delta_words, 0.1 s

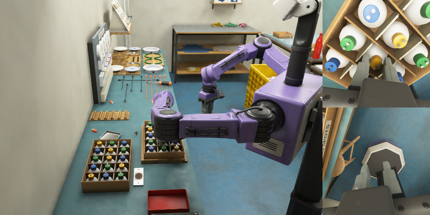R 236 636 1234, 0 100 0, 75 0 66, 27. L 15 716 1109, 0 100 0, 83 0 56, 27. Base. Camera 778, 0 44 90, 100 -1 0

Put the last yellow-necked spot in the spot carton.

R right 0 L up 6 open 9 B500500500
